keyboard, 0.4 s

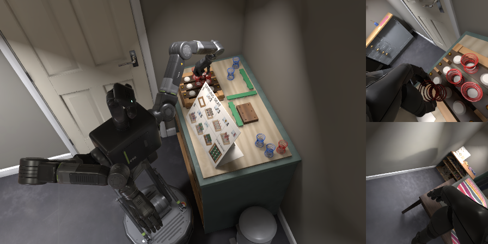R -216 1143 447, 0 100 0, 68 0 -73, 96, tips 15 -12 123, 21 106 124, 4 106 125, -13 107 122, -28 104 102. L 22 1382 1461, 10 100 -1, 100 -10 2, 41, tips 15 -19 124, 24 -75 125, 6 -76 125, -10 -43 56, -22 -42 51. Base. Camera 1607, -6 79 61, 100 8 0

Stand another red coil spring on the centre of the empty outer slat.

L> a12 f58 q4 x15
